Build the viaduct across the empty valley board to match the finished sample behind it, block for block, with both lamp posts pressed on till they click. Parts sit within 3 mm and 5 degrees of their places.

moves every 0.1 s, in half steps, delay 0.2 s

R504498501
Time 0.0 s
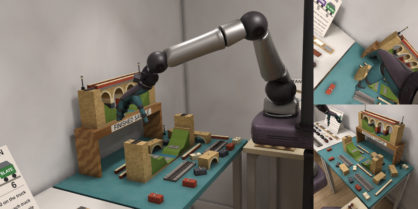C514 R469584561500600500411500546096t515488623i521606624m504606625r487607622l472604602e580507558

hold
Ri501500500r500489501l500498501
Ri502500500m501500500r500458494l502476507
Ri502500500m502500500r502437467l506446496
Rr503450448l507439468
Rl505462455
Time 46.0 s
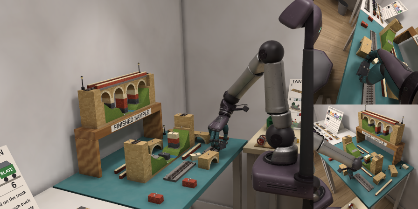C514 R560641643500600500423500437045t515516624i523576625m506576625r491540559l479539553e615536603

R413444471499548502500i500492499r499501498l500501499
R411448471501548503500
R409456470501548503500
R404460471500546500500
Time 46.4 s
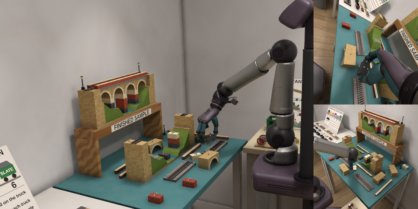C514 R545631638501600500408501460045t515516624i524576626m506576625r490542557l478541552e623536598

R402470470500546500500
R399476469500548500500
R399486467501548503500
R399494467501548503500
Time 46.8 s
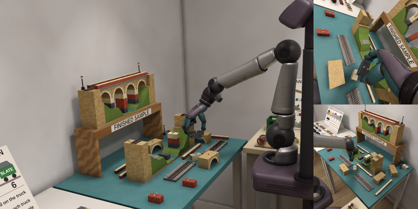C514 R529625633501600500401501486045t515516624i524576626m506576625r490542556l478541551e623536599

R399506467499548502500
R399514467499548502500
R399522467499548502500t500515498r500501499
R399524467501546503500e406514490
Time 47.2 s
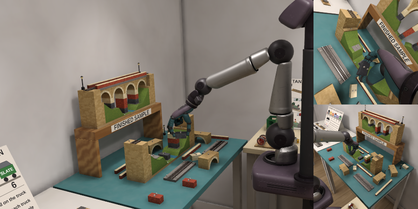C514 R511624627501600500401501515045t515516624i524576626m506576625r490542556l478541551e613536602

R403526468501542503500
R407528469501538503500
R421532476499530502500
R437538481499520502500
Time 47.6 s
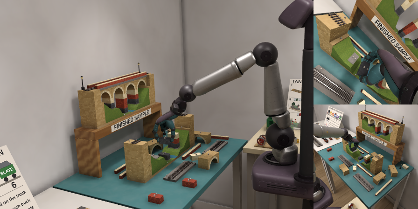C514 R493628622501600500408501540045t514516624i524576626m506576625r490543556l478541551e596539599

R461540489
R483538494
R498524499
hold
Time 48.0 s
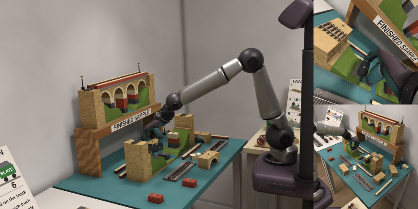C514 R483635618500600500413500550045t514516624i524576626m506576625r490543556l478541551e586542596

R504502501
hold
hold
hold
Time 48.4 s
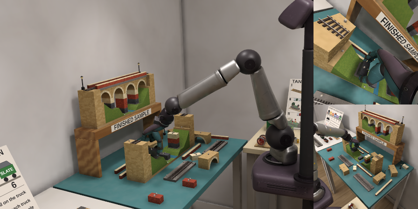C514 R483637618500600500413500550045t514516624i524576626m506576625r490543556l478541551e585543596

hold
R503498503
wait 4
R504500501500502500500
R504502501497504501500
R504506501
